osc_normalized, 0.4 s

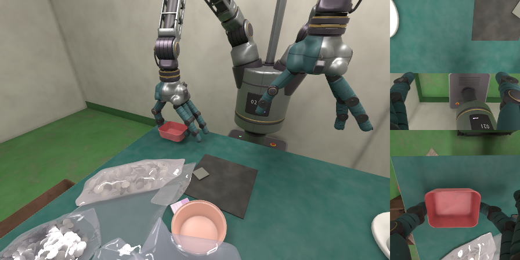R 672 -295 51, 0 1 -100, 1 100 1, 118, tips 0 -80 232, 37 146 221, 0 66 234, -37 146 221. L 649 187 222, 0 0 -100, 0 -100 0, 202, tips 0 119 232, 37 -164 207, 0 -117 234, -37 -164 207. Camera 1276 129 491, -76 -39 -52, -46 89 -1

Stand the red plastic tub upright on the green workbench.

[-0.015, -0.016, -0.068, 0.000, 0.000, 0.000, -0.02, 0.000, 0.000, 0.000, 0.000, 0.000, 0.000, 0.000, 0.000, 0.000, 0.000, 0.000, 0.000, -0.003, 0.001, 0.001, 0.000, 0.000, 0.000, -1.00, 0.000, 0.000, 0.000, 0.000, 0.000, 0.000, 0.000, 0.000, 0.000, 0.000, 0.000, 0.000]
